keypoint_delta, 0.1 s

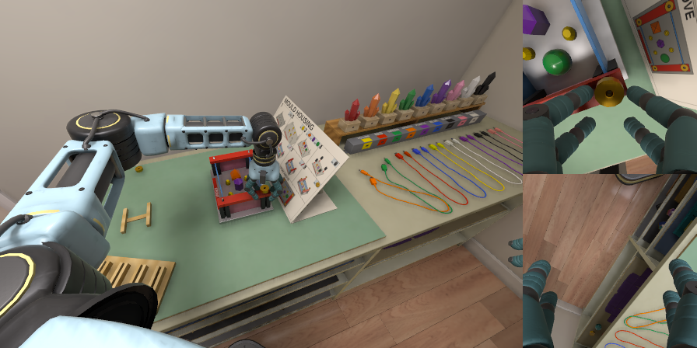R 473 329 104, 0 100 0, -76 0 65, 112, tips 19 -66 131, 19 66 131, -19 66 131, -19 -66 131. L 8 485 404, 0 100 0, 99 0 -11, 32, tips 18 24 132, 19 -24 131, -19 -23 131, -19 23 131. Base. Head 27 45. Camera 603, 0 71 71, 100 0 0

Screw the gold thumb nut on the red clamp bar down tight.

Ri500500500m500500500r500500500 L511500503491499524509499471t500500500i500500500m500500500r500500500 B500500500
